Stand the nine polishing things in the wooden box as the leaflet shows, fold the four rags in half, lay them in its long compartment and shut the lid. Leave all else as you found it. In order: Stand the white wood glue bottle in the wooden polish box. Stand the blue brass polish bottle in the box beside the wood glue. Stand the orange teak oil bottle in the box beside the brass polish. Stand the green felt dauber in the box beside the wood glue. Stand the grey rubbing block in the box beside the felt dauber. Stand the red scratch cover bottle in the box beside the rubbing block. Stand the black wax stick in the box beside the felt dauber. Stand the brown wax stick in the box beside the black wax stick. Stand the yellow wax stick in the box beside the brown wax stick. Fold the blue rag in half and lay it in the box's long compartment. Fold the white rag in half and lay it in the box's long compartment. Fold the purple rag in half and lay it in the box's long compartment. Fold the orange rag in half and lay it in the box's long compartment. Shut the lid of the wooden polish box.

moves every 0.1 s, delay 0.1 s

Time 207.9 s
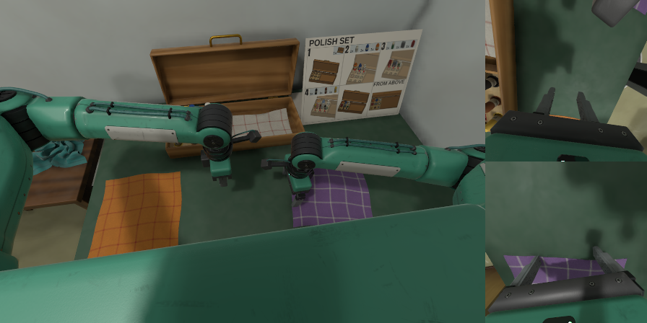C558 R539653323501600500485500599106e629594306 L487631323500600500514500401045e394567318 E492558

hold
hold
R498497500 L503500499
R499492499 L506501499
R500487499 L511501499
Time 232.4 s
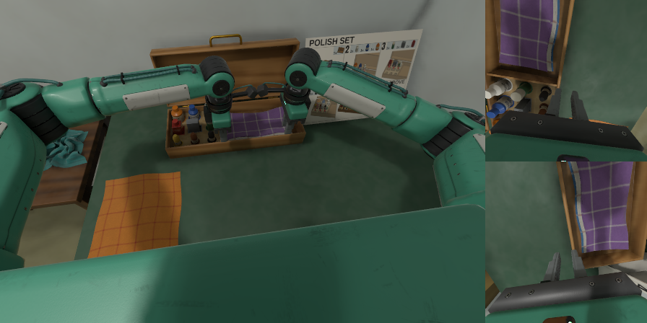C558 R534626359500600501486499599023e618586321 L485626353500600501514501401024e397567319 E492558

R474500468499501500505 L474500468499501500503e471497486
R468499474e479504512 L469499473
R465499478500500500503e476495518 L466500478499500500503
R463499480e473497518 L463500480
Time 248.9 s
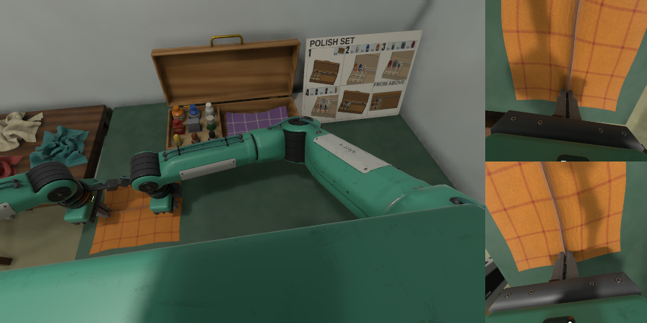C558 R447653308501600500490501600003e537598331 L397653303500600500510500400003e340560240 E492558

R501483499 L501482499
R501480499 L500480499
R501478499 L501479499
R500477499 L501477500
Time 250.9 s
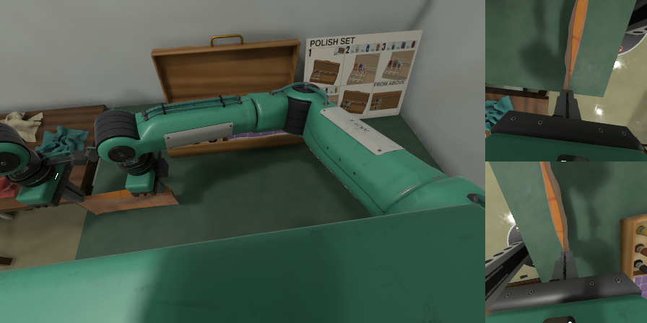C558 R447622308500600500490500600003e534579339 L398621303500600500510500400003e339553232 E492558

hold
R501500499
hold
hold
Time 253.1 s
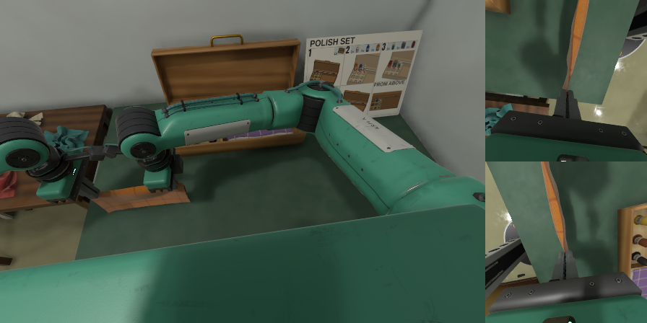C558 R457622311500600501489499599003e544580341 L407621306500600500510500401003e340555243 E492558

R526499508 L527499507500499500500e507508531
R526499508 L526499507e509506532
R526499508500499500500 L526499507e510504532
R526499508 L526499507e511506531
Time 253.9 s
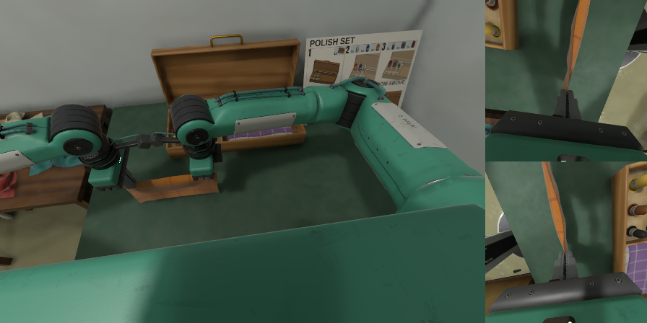C558 R480622319499600501488499599003e571579342 L431621313500600500512500401003e349560273 E492558

R526500508500499499500 L526499507
R527500508 L526499507500499500500
R526499508 L526499507
R526499508 L526499507
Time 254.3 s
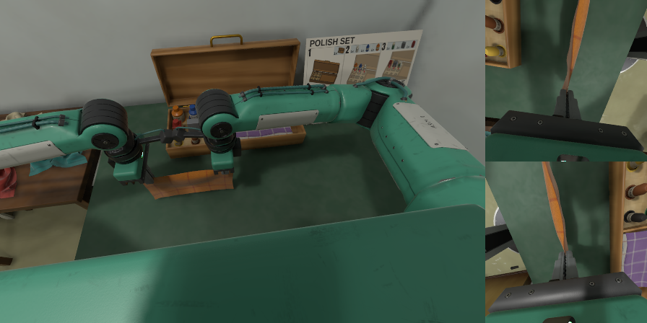C558 R490622323500600501487499599003e580578341 L440621316500600500513500401003e354562282 E492558

R526499508500499500500 L526499507e521500527
R526499507 L526499507e521499526
R526499507 L526499507500499500500e521503524
R526499508 L526499508
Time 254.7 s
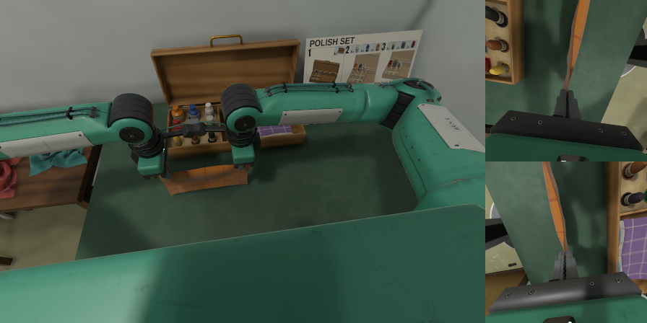C558 R502622327500600501486499599003e595577337 L453621320500600500513500401003e365563296 E492558

R526499508 L526499508
R526499507 L526500507
R525499507 L525500507
R525499507 L525499507
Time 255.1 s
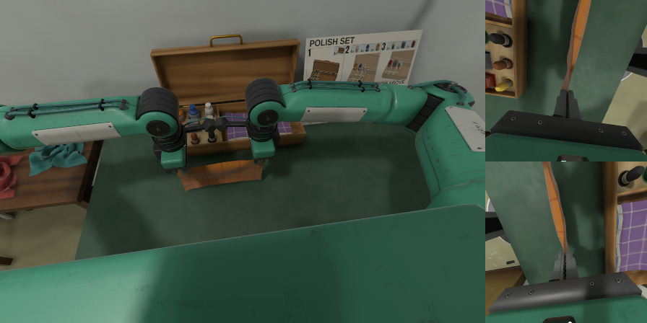C558 R514621331500600501486499599003e608575332 L464621324500600499514500401003e375565306 E492558

R526499507 L525499507
R526499508 L525499508
R524499509e524492487 L524499509
R524499510e522491487 L524499510501500500500
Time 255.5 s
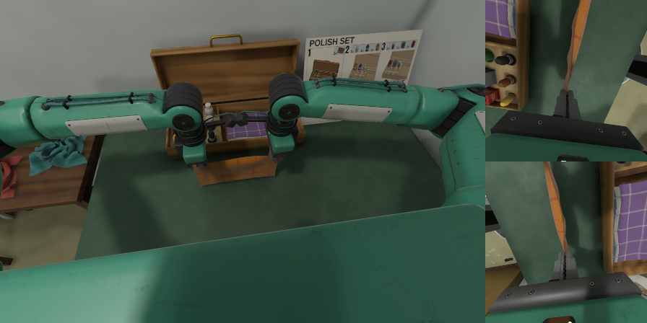C558 R525622334500600500486500599003e619572326 L476621328500600499514499401003e385566313 E492558

R523499511 L523499511
R522499513 L522499513
R521499514 L521499515
R521499516 L520499516
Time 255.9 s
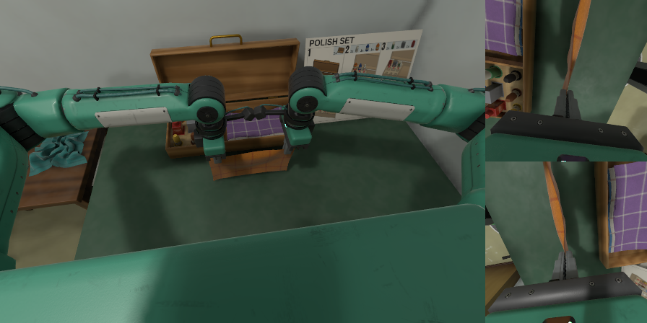C558 R534621339500600501486499599003e625570322 L485621333500600500514500401003e393566318 E492558

R519499518 L518500517
R516499519 L516500519
R514500521 L514500521e519495508
R511501522 L511500522e517495507
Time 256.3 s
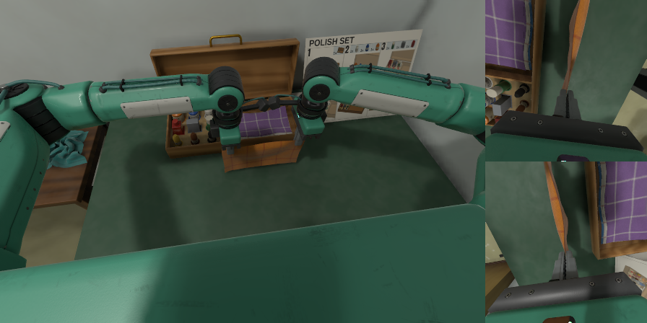C558 R543622349500600500486500599003e631568317 L494621342500600500514500401003e404566323 E492558

R508501523 L507500524
R505501524 L504501525
R501501525 L501502525
R498502525 L498503525
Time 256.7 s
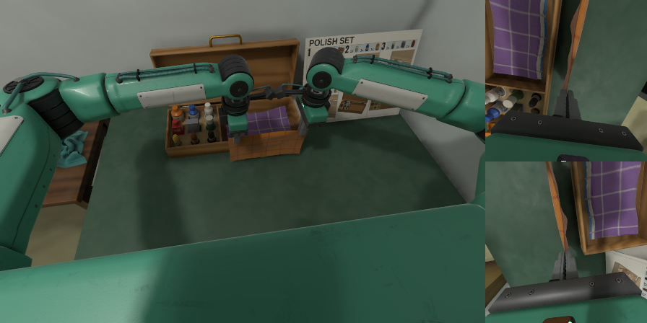C558 R546623360500600500486500599003e629568318 L497622353500600500514500401003e409565324 E492558

R497503525 L496504525
R496504525 L495505524
R496506524e487500511 L495506523
R496508523 L496508523
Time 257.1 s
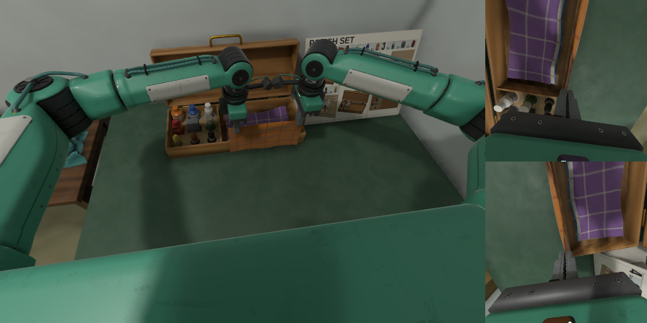C558 R546624370500600500486500599003e625569321 L496624363500600500514500401003e411566325 E492558

R496509523 L496510523
R496511523 L495511523
R496512522 L495512521
R496513521 L496513521
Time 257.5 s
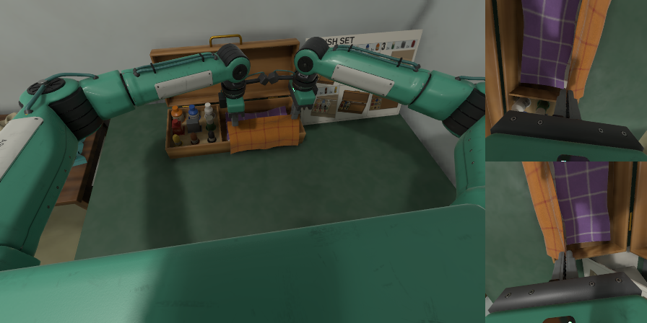C558 R544629381500600500486500599003e619570326 L495629374500600500514500401003e415568325 E492558

R497513520 L496514521
R497513520 L496514520e516504503
R496513521 L496513520e516504502
R497513521 L496513520e519505503
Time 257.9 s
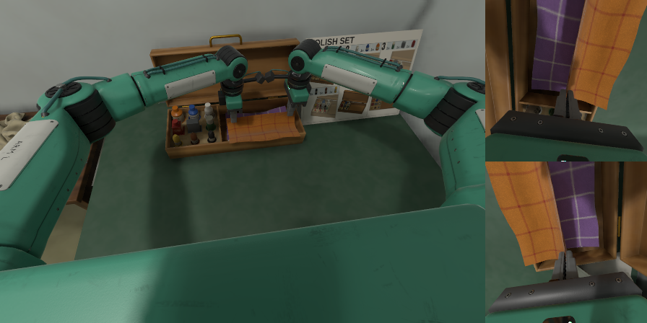C558 R542636392500600500486500599003e611573330 L493636385500600500514500401003e422570326 E492558

R497513520 L496513519
R496512519 L496513519
R497510516 L496511516
R498508512 L497508512
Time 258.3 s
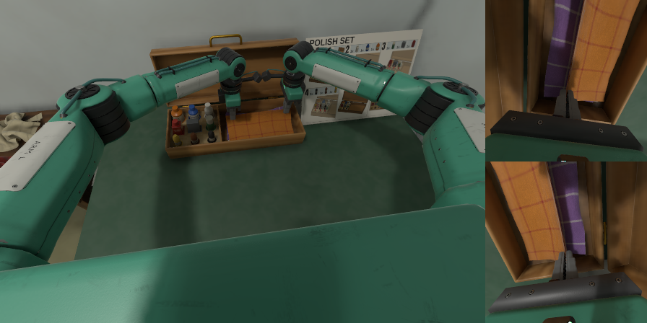C558 R541643401500600500486500599003e604576333 L492642394500600500514500401003e429573326 E492558

R498505508 L498505509
R499502506 L498503505
R499501503 L498501502
hold
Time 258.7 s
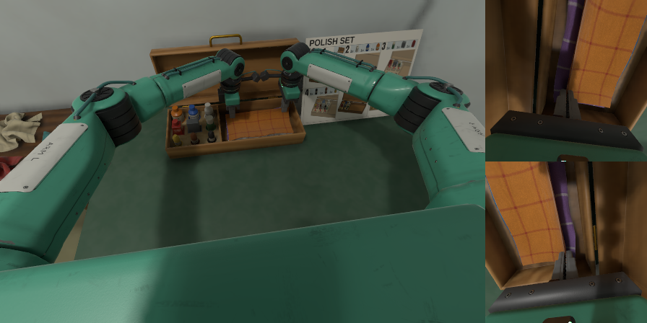C558 R540645404500600500486500599003e602576334 L491645398500600500514500401003e432574326 E492558

hold
R500498498
hold
hold
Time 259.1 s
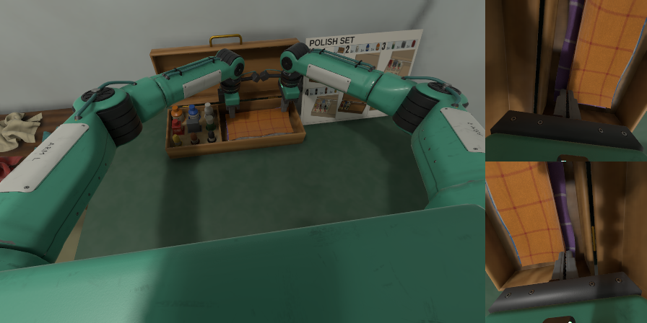C558 R540645405500600500486500599003e601577334 L491645398500600500514500401003e432574326 E492558

R499498501500499500515 L499498500500500500514
R499497502 L499497501
R499497502 L499497502
R499497502 L499498502
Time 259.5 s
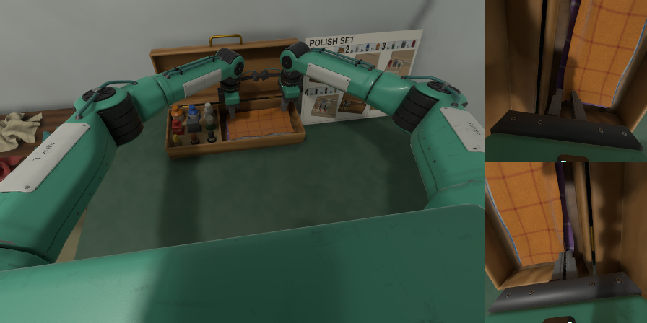C558 R540645405500600500485500599003e601576335 L491645399500600500514500401017e433573326 E492558

R499498502 L499498502
R499498501
R499498500 L499498499
hold
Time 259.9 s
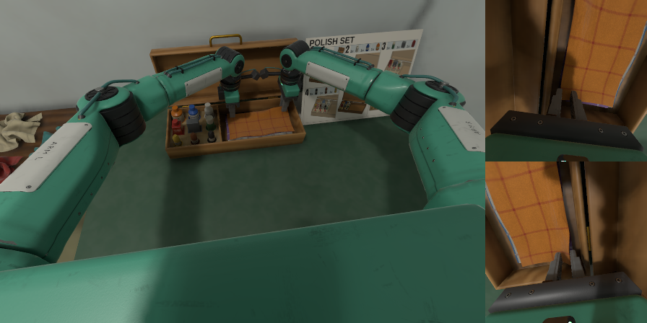C558 R540645407500600500485500599018e600576335 L491644400500600500514500401017e434573326 E492558

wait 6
R498498499 L498499498
R497498498 L497499498
L498499498
hold
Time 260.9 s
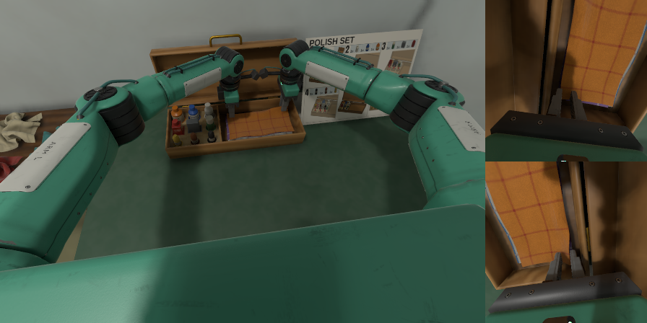C558 R540644407500600500485500599018e600576335 L491644400500600500514500401017e434573326 E492558

hold
R500495498 L499494497
R500491496 L499489495
R499486493 L500483493
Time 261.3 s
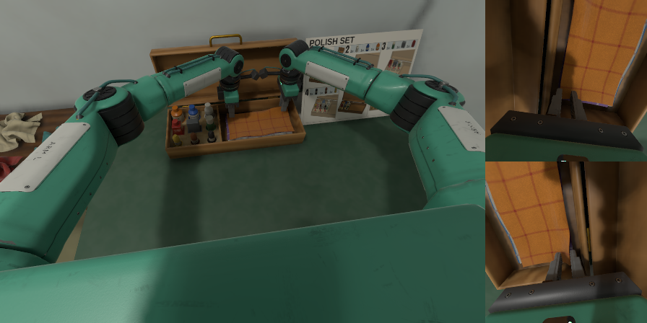C558 R540643406500600500485500599018e600576335 L491643399500600500514500401017e432572326 E492558

R499481491e505491500 L501478491
R499476489e507488500 L499471488
R499472488 L497468484e484485502
R497470488501500500500 L494469478e478485500
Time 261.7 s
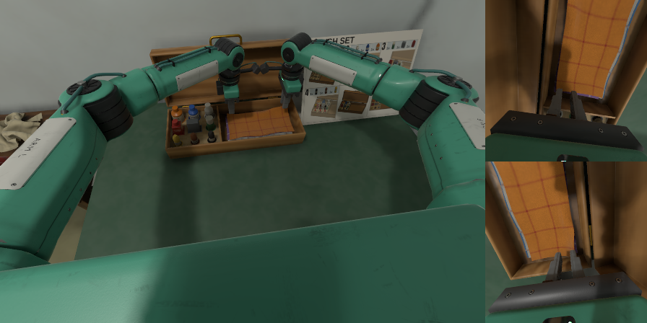C558 R540635403500600501485499599018e605571334 L491633395500600500514500401017e425567327 E492558

R495468488502501501500 L490472474e474489498
R494468489503500501500 L485479470e469493495
R492468491504500500500 L482486467499500500504e468496493
R489468494506500500500 L480491466499499500500e466498490
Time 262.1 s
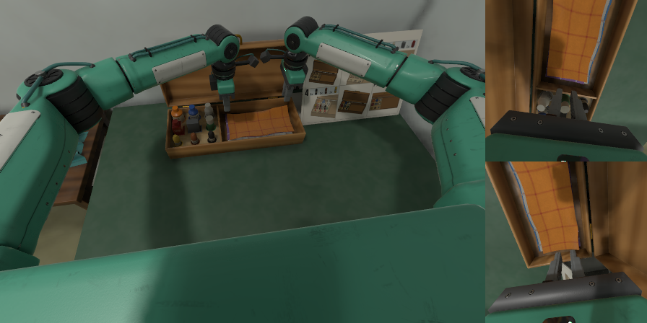C558 R538623399499600504486496599018e608567333 L487623385500600501514501401017e414563326 E492558

R487469495506500501500 L479493466499498500504
R486469495506500501500 L478494466499497500500
R486469496507500501503 L478495466500496500505
R485469497508500501500 L478496466500495500500
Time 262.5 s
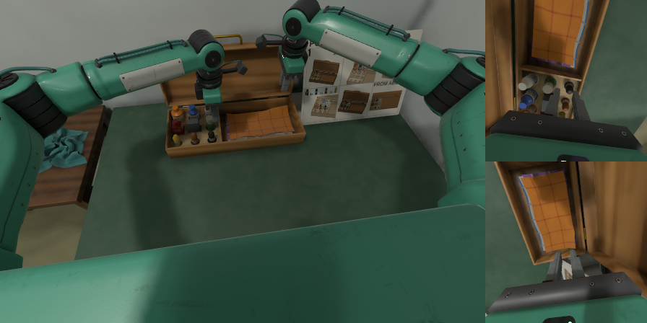C558 R532608396498599514486486598019e609561334 L477619369500600500518500402030e395562319 E492558

R485470497508500501500 L479496466499494500505
R483470499508500501500 L478495466499493500500
R481471501508500501500 L478495467500493500506
R478474503508500501500 L476496468500493500500e473496482
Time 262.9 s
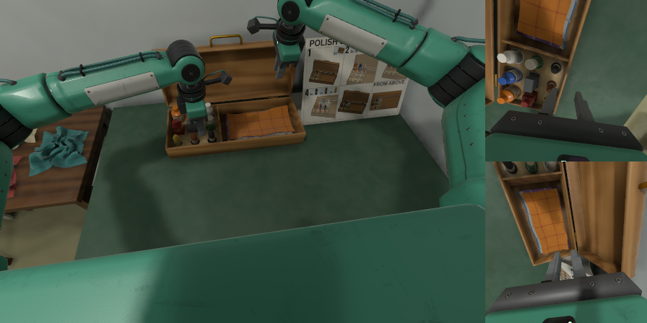C558 R526595396496596527486473595021e607556336 L467617354500600500527500404040e382563311 E492558

R476476506508500501503 L475496469499492500505e474496481
R475479508508501501500 L474495470499492500500
R473480510508501501500 L472495471499492500506
R473482511507500501500 L470495473499492500500
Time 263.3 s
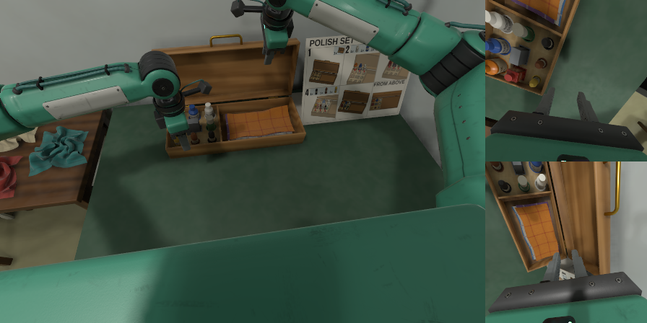C558 R515585400495592538488461591024e599552340 L456616341500600500539500408051e369561301 E492558

R474482511506500501500e476490509 L470495475500492500504
R474483511506500501500e477490508 L470496475500492500500
R474484512506500501503e476491507 L470496475500492500503
R474487515504500501500 L470496476499493500500
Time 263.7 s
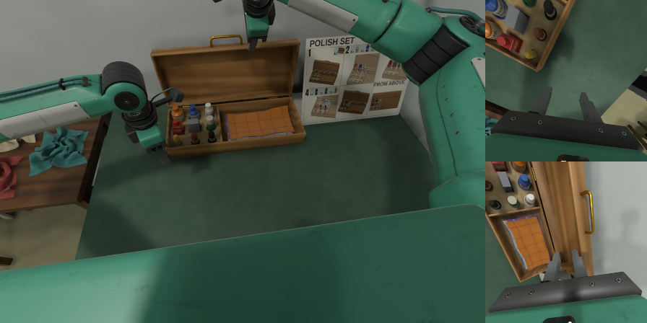C558 R505578405494589545488454588024e591549343 L444614332500600500548500413056e360560291 E492558

R475491518503500501500 L470495476499494500500
R479498521 L470495477500494501500
R483502522 L472495477500494501500
R488504519 L477496481500496500500
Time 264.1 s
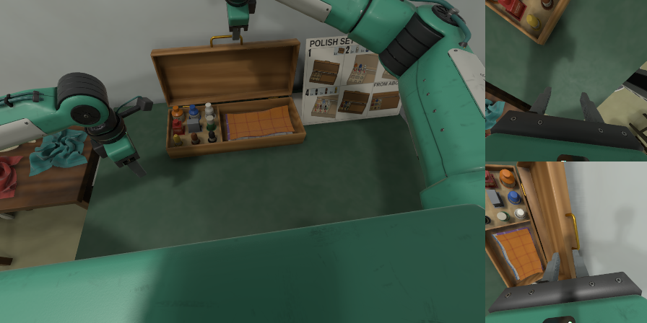C558 R494575413493587549489450586027e580547346 L431613321500600500557500418059e350559275 E492558

R492505516 L482497484500497500500
R496505512 L487497488
R498504508 L492498492
L497499496
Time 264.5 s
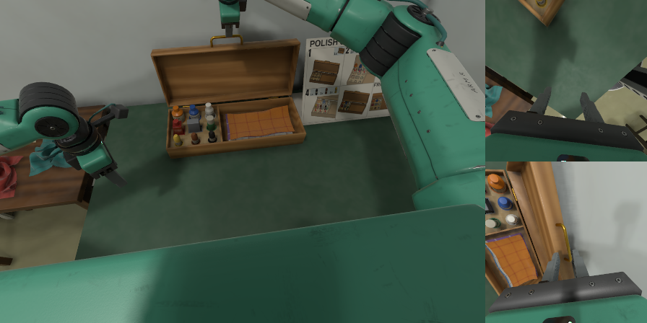C558 R489578421493587549489450586027e571548347 L421612314500600500561500421059e344557261 E492558

hold
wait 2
R501499499
hold
R502499499 L502499500
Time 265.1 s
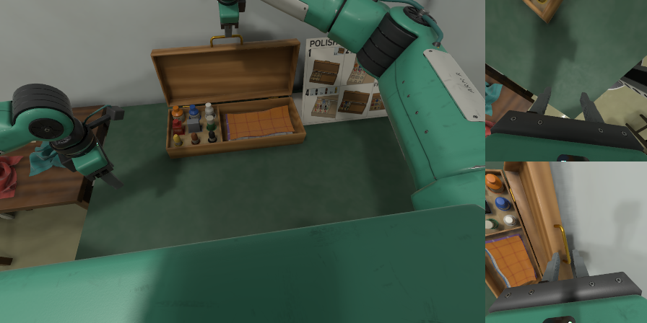C558 R488578422493587550489450586027e571548347 L420612314500600500561500421059e344557261 E492558

R503499499 L503499500500499500500
hold
hold
R501499499
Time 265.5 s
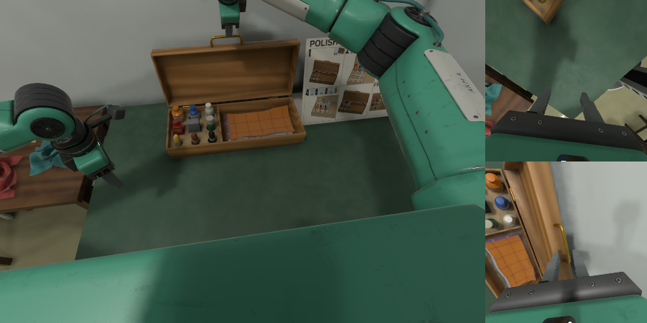C558 R489578422493587550489450586027e571548347 L421612314500600500562500421059e344557261 E492558

hold
R501502500
R501504502500500500497
R500508504
R500511506
R500513507501499500500
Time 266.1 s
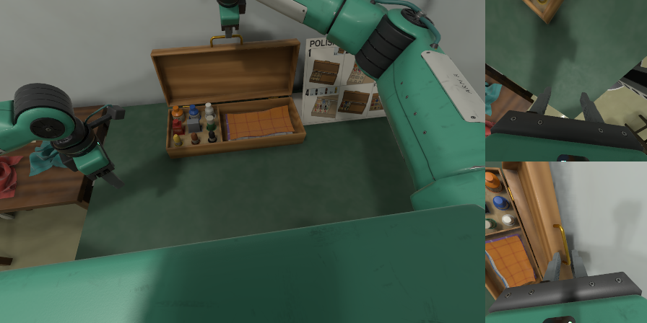C558 R488581424493587549489450586024e570550347 L421612314500600500562500421059e344557261 E492558

R500512507
R501509505
R501506503500500500500
hold
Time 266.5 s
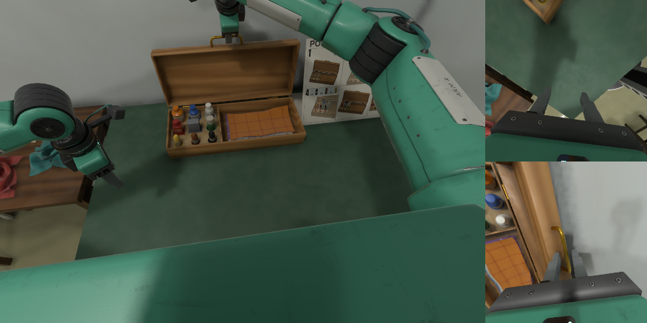C558 R488586427493586550488450586024e569552347 L421612314500600500562500421059e344557261 E492558

hold
R501499499500500500476
R501499499
hold
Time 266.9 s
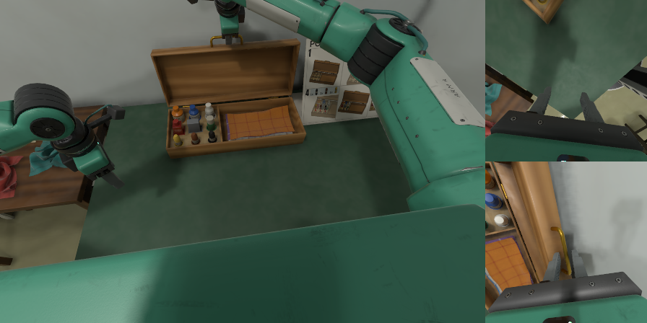C558 R488587427493586550488450586008e568552347 L421612314500600500562500421059e344557261 E492558

hold
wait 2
R501498496
R502497493501500500500
R502496489502500500500
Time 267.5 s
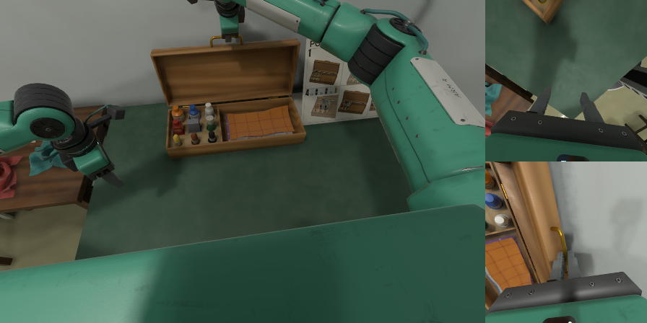C558 R488587426493586550488449585008e569552347 L421612314500600500562500421059e344557261 E492558

R503496485502500500500
R503496482503500500500e512497499
R504496479503500501500e514498498 Le500498502
R504497477503499501500
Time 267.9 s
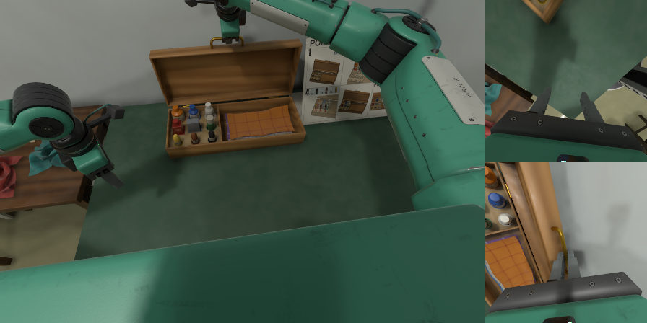C558 R489584419493583555489445583008e576551346 L421611314500600500562500421059e344556261 E492558

R504497477504499501500
R504499477504500500500
R503500477503500500500
R503501476503500500500
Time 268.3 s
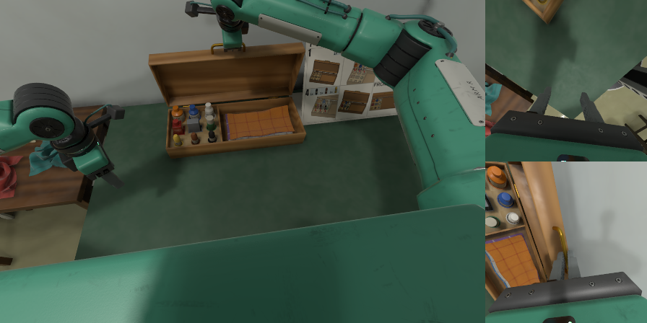C558 R491584409492579560489439579008e582553345 L421611314500600500562500421059e344556261 E492558

R503502476504499501500
R503503477504499501500
R503504477504500501500
R503505477503500500500
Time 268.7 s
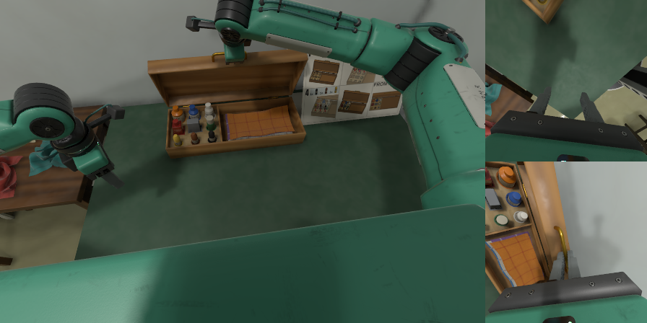C558 R492585399491575566490434574008e587555344 L421611314500600500562500421059e343556261 E492558

R503506478503500500500
R503507479504499501500
R503508479504499501500e508504497
R503509479504500501500
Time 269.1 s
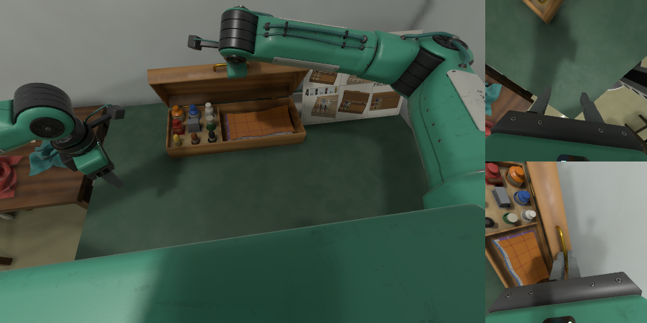C558 R493588391490571570490429570008e590557343 L421612314500600500562500421059e344556262 E492558

R502510479504500500500
R502511480504500500500
R502512481503500501500
R502513481503499501500
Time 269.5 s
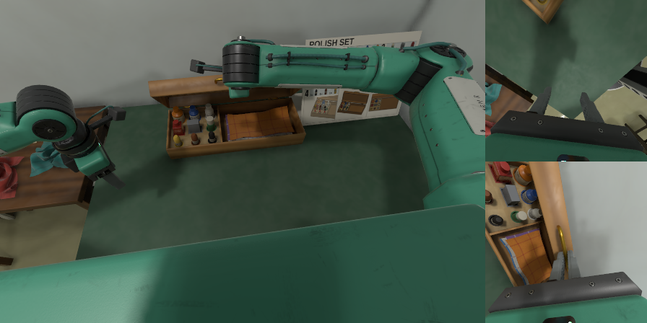C558 R494593382490566574491425565008e593560342 L421613314500600500562500421059e343556262 E492558

R502514482504499501500
R502515483504500501500
R502515483504500500500
R501516484504500500500
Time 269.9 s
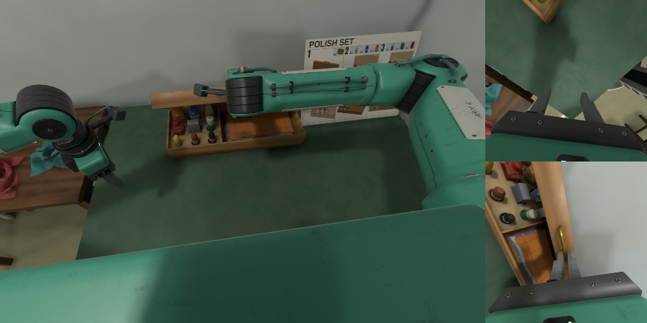C558 R496600374489560579492420560008e594566341 L421612314500600500562500421059e343556262 E492558

R501517485504500501500e499511499
R501518486504499501500
R501518487504499501500
R501518488504500501500
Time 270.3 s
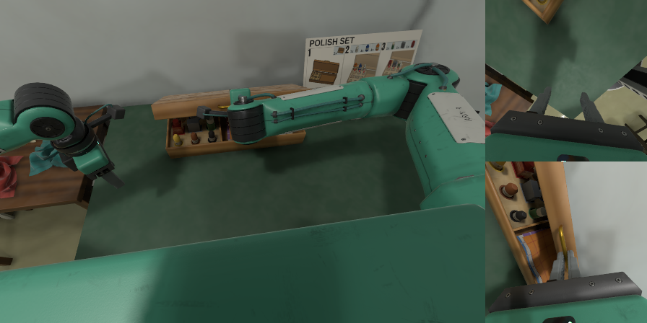C558 R497607367488555583492417555008e594571340 L421611314500600500562500421059e343556262 E492558

R501519488504500500500
R501520489504500500500
R500520490505500501500
R500521491505499501500
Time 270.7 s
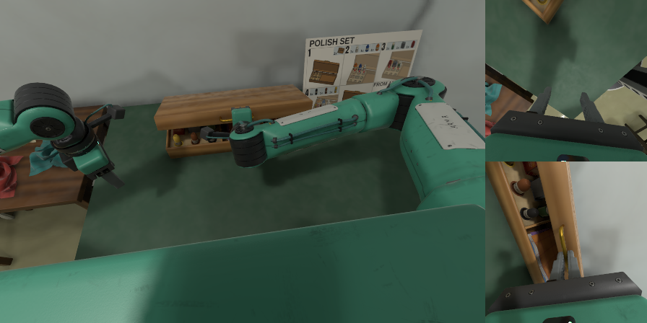C558 R497615362489549586493413549008e593578338 L421611314500600500562500421059e343556262 E492558

R500520492504499501500e497511497
R500516494503500500500
R500513496503500500500
R500510497
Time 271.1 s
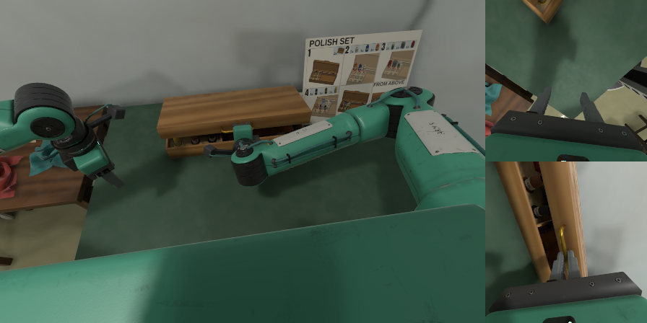C558 R498623359488545589494410544008e592582337 L421612314500600500562500421059e343556262 E492558

R499506499
R499503500501500500500
hold
hold
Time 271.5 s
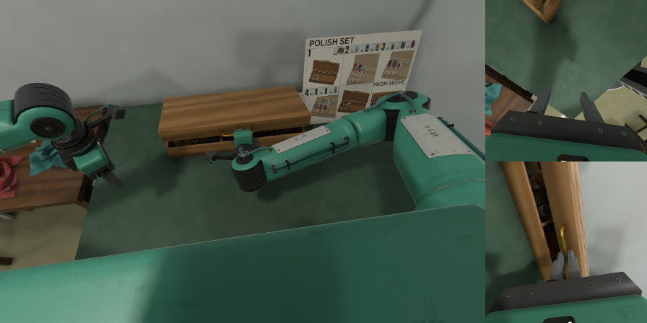C558 R498625358488544589494410543008e592584337 L421612314500600500562500421059e343556262 E492558

hold
R499500500
R500502500
R500504499501499500500
R500504499
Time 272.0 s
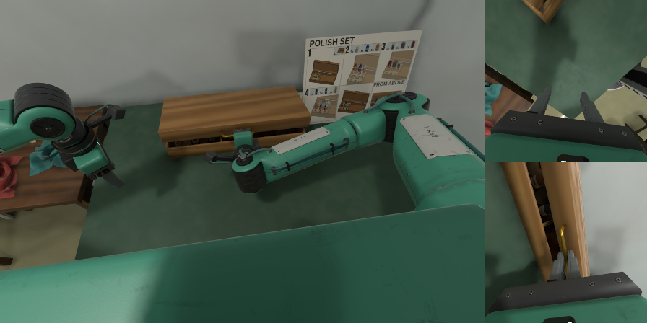C558 R498626358488543589494410542008e592584336 L421612314500600500562500421059e344556262 E492558

R500505499501500500500
R500505499502500500500
R500505499
R500504499501500500500
